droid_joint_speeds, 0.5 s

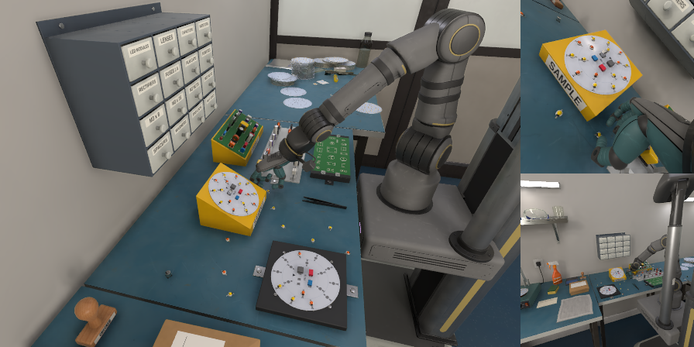R joints -51 1 -34 133 -35 12 43, 435 107 10, 0 0 -100, 100 10 0, 11, tips 15 23 91, 14 57 91, 5 36 62. Torso joints 367. Base. Camera 325 704 488, 18 -80 -58, -97 -22 1

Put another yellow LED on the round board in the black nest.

[0.00, 0.07, -0.01, 0.01, -0.05, -0.07, 0.07, 0.98, 0.000, 0.000, 0.000, 0.003, -0.011, 0.000, 0.000, 0.000, 0.000, 0.000, 0.000, 0.000, 0.000]
